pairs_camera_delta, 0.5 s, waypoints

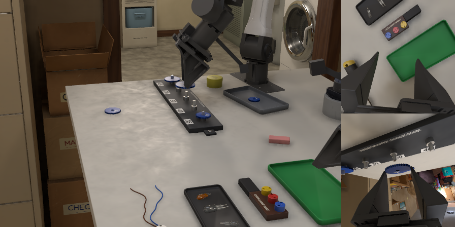R 43 -83 1299, -64 73 23, 9 37 -92, 49. L 246 67 825, -45 81 37, 47 -14 87, 75. Camera 467, 1 -93 -37

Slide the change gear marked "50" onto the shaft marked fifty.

R: position x=+3 y=+5 z=+4 rotation rx=-0.5 ry=+4.2 rz=+2.1 grip=-10
